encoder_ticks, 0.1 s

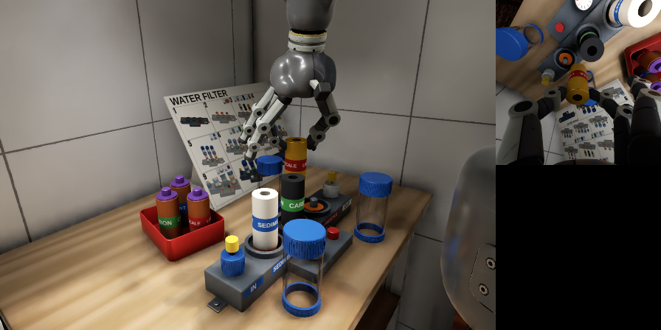R joints 19 26 30 121 -49 31 -44, 578 40 914, 26 -5 -97, 20 98 0, 35, tips 0 -32 176, 30 95 176, 0 27 178, -30 100 175. Torso joints 751. Camera 41 310 1081, 90 -28 -34, -31 -95 -3
2266,2345,2390,3427,1487,2403,1548,35,0,-32,176,30,95,176,0,27,178,-30,100,175,751

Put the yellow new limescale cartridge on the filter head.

2277,2350,2354,3454,1473,2359,1583,20,0,-15,171,30,95,177,0,1,169,-30,99,175,751
